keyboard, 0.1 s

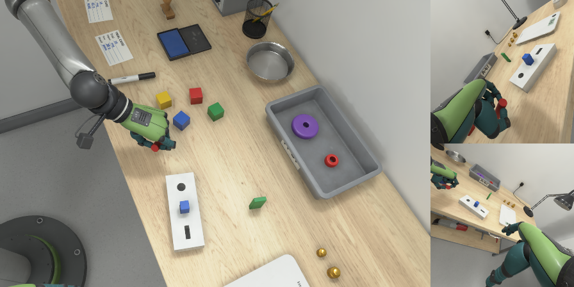R -212 578 9, 0 100 0, 98 0 18, 96, tips 15 -12 123, 24 105 124, 6 106 125, -10 40 66, -21 39 60. L -69 751 363, 17 99 0, -96 16 21, 6, tips 18 -31 106, 18 -61 109, 6 -44 63, -10 -42 56, -22 -42 51. Camera 814, 9 89 45, 100 -10 0

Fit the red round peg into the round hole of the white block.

L> r1 k3 q2 j1 x6
